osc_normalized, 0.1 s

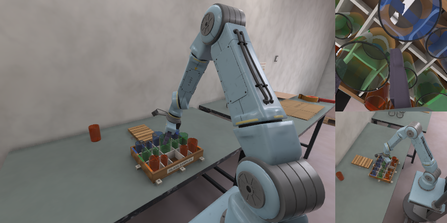R 528 -55 104, 21 27 -94, 78 -62 0, 57. Base. Camera -4 315 476, 76 -54 -35, -58 -82 1

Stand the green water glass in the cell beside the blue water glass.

[0.001, 0.002, -0.030, 0.000, 0.000, 0.000, -0.33, 0.000, 0.000, 0.000]
